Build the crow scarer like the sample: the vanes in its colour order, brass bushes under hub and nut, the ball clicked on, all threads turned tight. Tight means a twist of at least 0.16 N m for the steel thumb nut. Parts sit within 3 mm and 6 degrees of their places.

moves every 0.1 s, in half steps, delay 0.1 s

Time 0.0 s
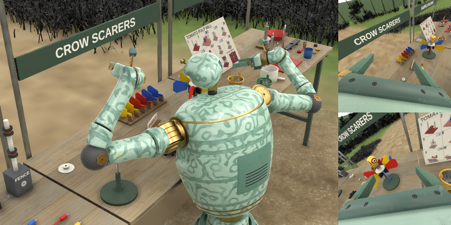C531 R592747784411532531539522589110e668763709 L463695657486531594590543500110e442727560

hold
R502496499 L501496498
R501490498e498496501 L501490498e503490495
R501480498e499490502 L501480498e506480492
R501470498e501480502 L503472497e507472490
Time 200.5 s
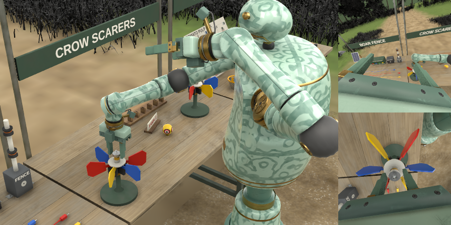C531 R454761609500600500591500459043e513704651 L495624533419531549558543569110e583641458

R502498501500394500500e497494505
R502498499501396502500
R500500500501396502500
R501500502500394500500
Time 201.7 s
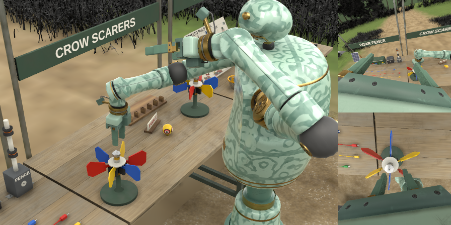C531 R457747615494600502539500592043e513701664 L495624533419531549558543569110e583641458

R557490594509500516500
R557498594509502516530
R554502592509502518500
R554506592509502518500
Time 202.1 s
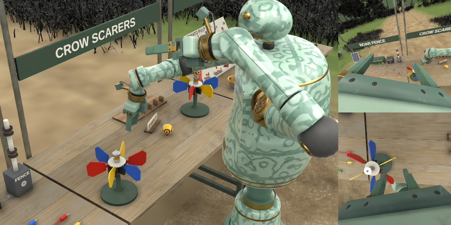C531 R470744637478597508539501592073e526703693 L495624533419531549558543569110e583641458

R554508592507502517500
R554512592507500517500
R554516592509500516500
R552518591509502516500
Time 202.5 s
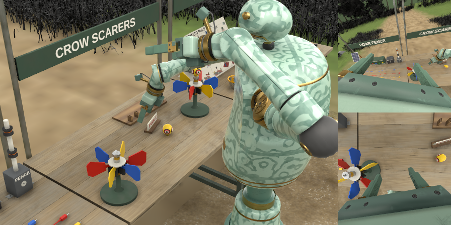C531 R481745655467593513539501592073e540703707 L495624533419531549558543569110e583641458

R552520591509502518500
R549526588508500519500
R549530588508500519500
R548534586509500518500
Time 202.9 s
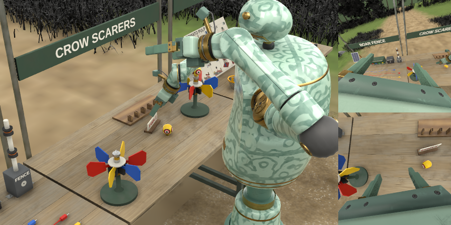C531 R492750675454587519539500592073e561697721 L495624533419531549558543569110e583641458

R546540585509500518500
R541546582508500519500
R536554579508500519500
R532562574508500521500
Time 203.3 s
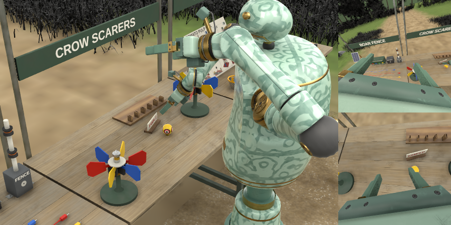C531 R502759693443578524539500592073e577684728 L495624533419531549558543569110e583641458

R530570566508500521500
R523580556508500519500
R513588544509500518500
R505580530509500516500
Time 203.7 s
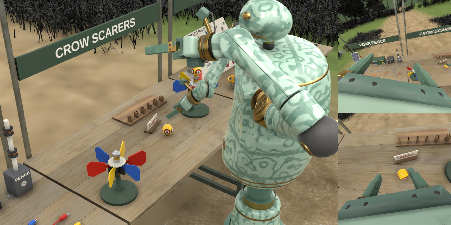C531 R508775708432568529539500592073e582686728 L495624533419531549558543569110e583641458

R499564517506500513500
R496542509503500510500
R499516502
hold
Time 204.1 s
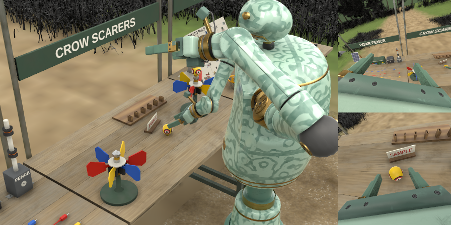C531 R509790713426559531539500592073e581698724 L495624533419531549558543569110e583641458

hold
hold
hold
R488514503
R479528508
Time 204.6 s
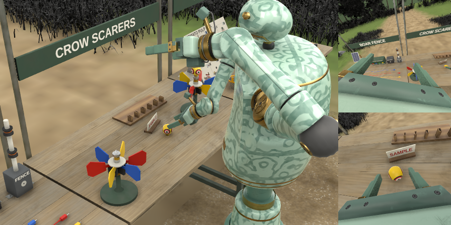C531 R509790713425559531539500592073e581699724 L495624533419531549558543569110e583641458

R476536509
R474538510
R476534509
R479530508502502499487
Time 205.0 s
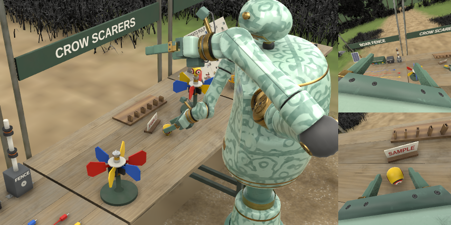C531 R503799715425559531539500592073e578707720 L495624533419531549558543569110e583641458

R487520506
R494510502500500500500
R498504501
hold
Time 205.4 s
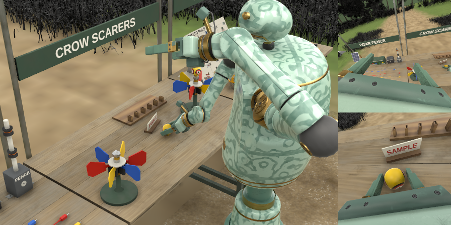C531 R500803716426559532539500592060e577710718 L495624533419531549558543569110e583641458

hold
R500498500500500500460
R500498500500500500460
R500498500500500500460
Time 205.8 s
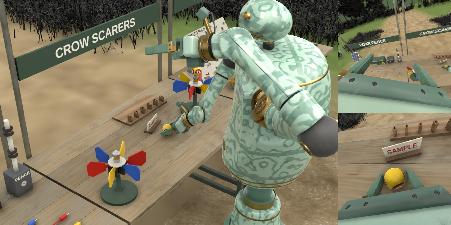C531 R500803716426559532539500592049e577710718 L495624533419531549558543569110e583641458

R500500500500500500490
R500496500500500500490
R501474498500498500490
R500450492500496500500
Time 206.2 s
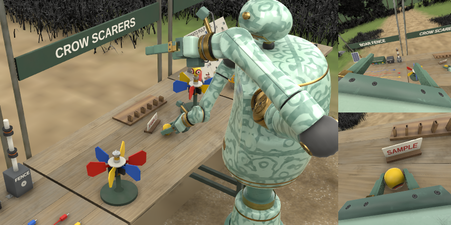C531 R500802716426559532539500592047e577710718 L495624533419531549558543569110e583641458

R492434471500488500500
R482426447500478500500
R477428428500474500500
R475436416501472502500
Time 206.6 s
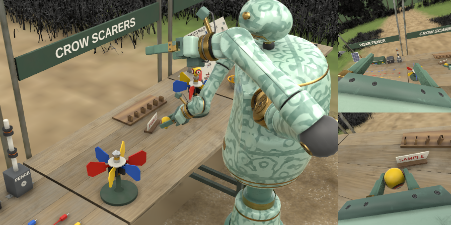C531 R497785706422559521526500597047e578699724 L495624533419531549558543569110e583641458

R473442408501470502500
R472448406498470501500
R472448404498470501500e477494500
R472452404500472500500e472498498
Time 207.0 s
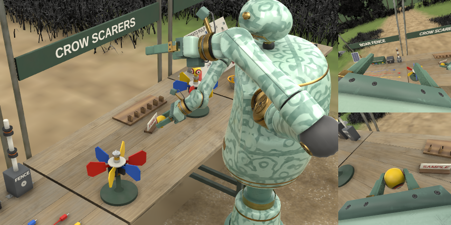C531 R491773685419559503504500600047e575696725 L495624533419531549558543569110e583641458

R469452401500470500500
R469454403500470500500
R469458401498472501500
R469458401498472501500
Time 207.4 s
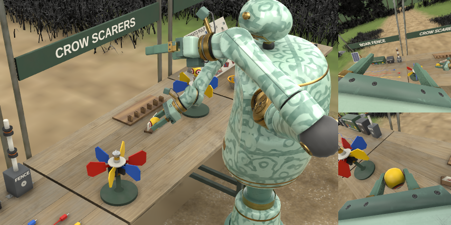C531 R485764666420559488485499599047e570697723 L495624533419531549558543569110e583641458

R469458401500470500500
R469460401500470500500
R467462401500472500500
R464464400500472500500
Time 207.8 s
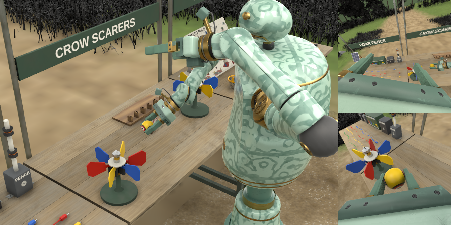C531 R478756644425559470463500593047e559701719 L495624533419531549558543569110e583641458

R461468403500470500500
R460474407500472500500
R464480425500478500500
R470488448498484499500
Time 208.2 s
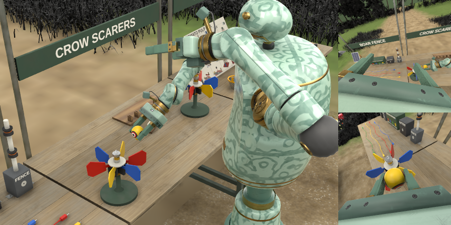C531 R469749623432559455445499583047e543701710 L495624533419531549558543569110e583641458

R484494473498490501500
R496498495
R501500502500500500500
hold
